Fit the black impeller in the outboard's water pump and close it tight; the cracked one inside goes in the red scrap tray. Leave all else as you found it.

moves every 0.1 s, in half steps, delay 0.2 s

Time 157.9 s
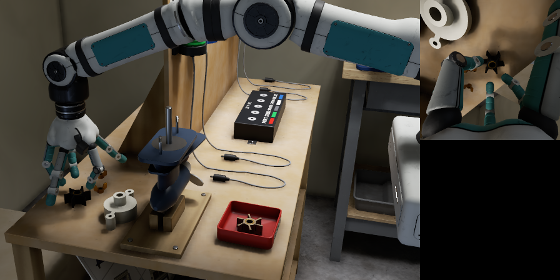C525 R431638500500600500414500551049t500467647i613463629m519526647r481526647l391465633e524543474

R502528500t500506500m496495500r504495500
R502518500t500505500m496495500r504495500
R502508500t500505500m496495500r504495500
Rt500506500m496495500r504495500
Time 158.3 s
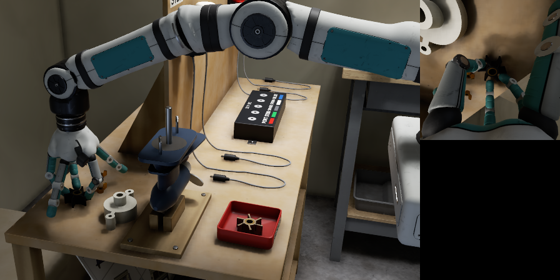C525 R431644499500600500414500552034t500475647i613463629m515520647r485520647l391465633e523547474

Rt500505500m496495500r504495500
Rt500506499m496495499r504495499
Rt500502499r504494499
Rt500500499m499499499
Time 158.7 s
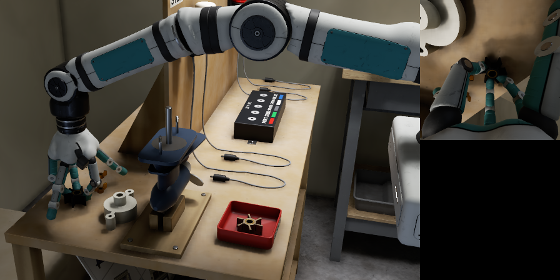C525 R431645499500600500414500552022t500480647i613463629m511516648r490515647l391465633e523547474

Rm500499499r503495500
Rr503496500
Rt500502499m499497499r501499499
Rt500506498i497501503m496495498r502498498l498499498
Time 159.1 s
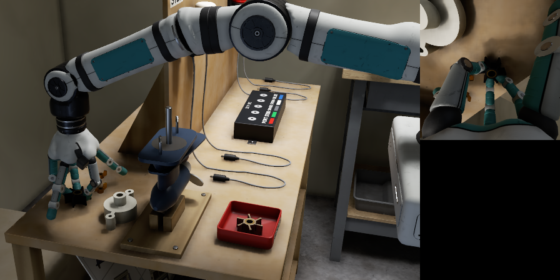C525 R431645499500600500414500552019t500479647i613463629m511515647r493510647l391465633e523547474

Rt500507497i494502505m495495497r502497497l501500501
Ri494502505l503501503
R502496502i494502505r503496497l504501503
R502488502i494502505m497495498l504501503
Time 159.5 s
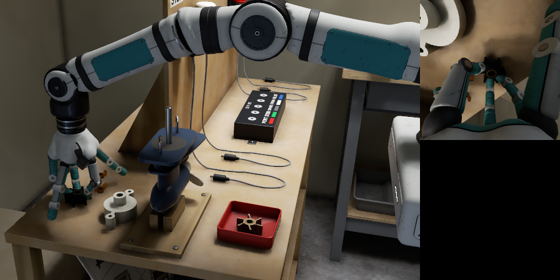C525 R431645499500600500414500552017t500480646i608465633m510514647r493510647l393465634e523547474

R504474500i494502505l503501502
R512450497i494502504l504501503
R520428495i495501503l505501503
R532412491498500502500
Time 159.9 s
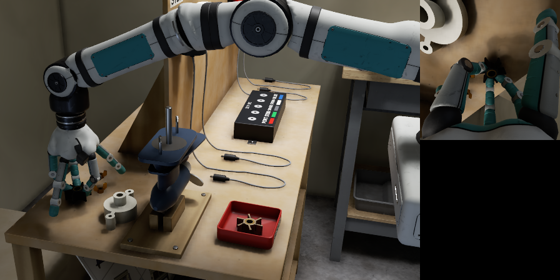C525 R431640499500600500414500552016t500481646i602467638m510514647r493510646l397467638e524542474

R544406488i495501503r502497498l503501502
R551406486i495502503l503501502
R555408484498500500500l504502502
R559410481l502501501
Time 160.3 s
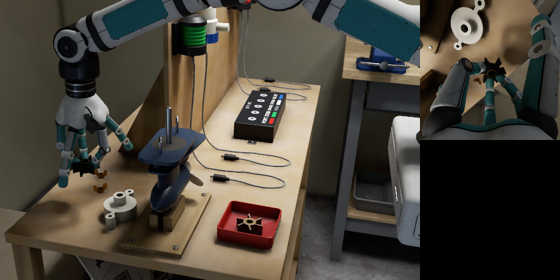C525 R440620496499600500414499552016t500481646i597468641m510514647r493510646l401468640e533521471

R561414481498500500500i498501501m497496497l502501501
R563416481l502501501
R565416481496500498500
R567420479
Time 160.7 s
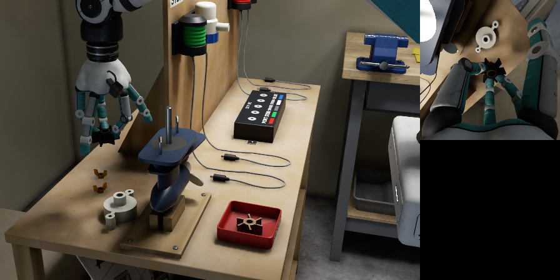C525 R453601492498600499414499552016t500481646i594470643m510514647r493509646l405469642e546502468

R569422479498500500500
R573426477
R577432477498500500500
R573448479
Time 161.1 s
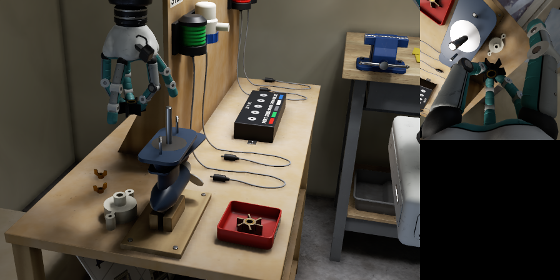C525 R468584487497600497414499552016t500481646i593470643m510514646r493509646l406470643e563488463

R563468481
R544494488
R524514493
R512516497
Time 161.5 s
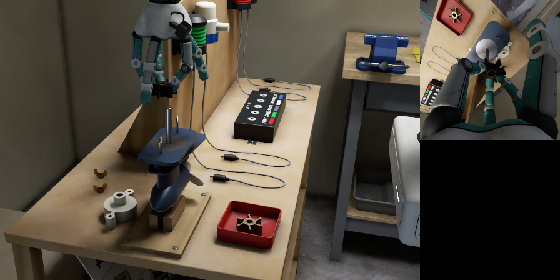C525 R481577483497600496414499552016t500481646i593470643m510514646r493509646l406470643e576482459

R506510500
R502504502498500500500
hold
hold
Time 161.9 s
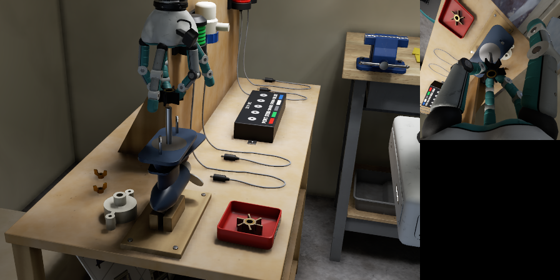C525 R482580482498600496414500552016t500481646i593470643m510514646r493509646l406470643e576482459

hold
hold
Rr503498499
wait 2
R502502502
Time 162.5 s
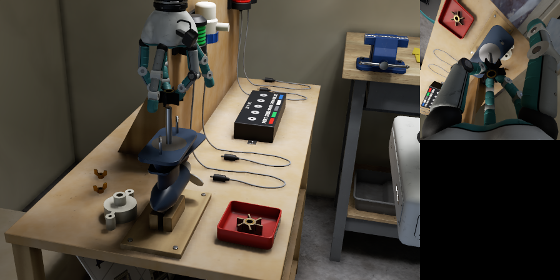C525 R482580482498600495414500552016t500481646i593470643m510514647r493509646l406470643e575482460

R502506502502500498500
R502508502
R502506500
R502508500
